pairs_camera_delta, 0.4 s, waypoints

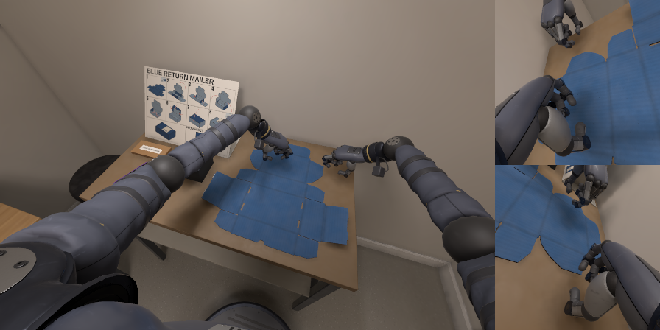R 327 21 759, -12 59 80, -81 -52 27, 18, tips 17 24 106, 17 70 107, 6 43 74, -10 40 66, -22 40 59. L 111 -20 774, 0 66 76, -99 8 -7, 18, tips 17 -24 106, 17 -70 107, 6 -43 74, -10 -40 66, -21 -39 60. Base. Head 17 49. Camera 614, 0 -66 -75

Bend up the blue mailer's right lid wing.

R: position x=+0 y=+0 z=+0 grip=-1 thumb thumb_x=+0 thumb_y=+0 thumb_z=+0 index index_x=+0 index_y=+0 index_z=+0 middle middle_x=+0 middle_y=+0 middle_z=+0 ring ring_x=+0 ring_y=+0 ring_z=-1 little little_x=+1 little_y=-1 little_z=+1 | L: position x=+0 y=+0 z=+0 rotation rx=+0.2 ry=+0.4 rz=+0.3 grip=+33 thumb thumb_x=+1 thumb_y=+22 thumb_z=+17 index index_x=+2 index_y=-25 index_z=+17 middle middle_x=-2 middle_y=-21 middle_z=+37 ring ring_x=+0 ring_y=+0 ring_z=+0 little little_x=+0 little_y=+0 little_z=+0 | base forward=+0 left=+0 turn_left=+0.1
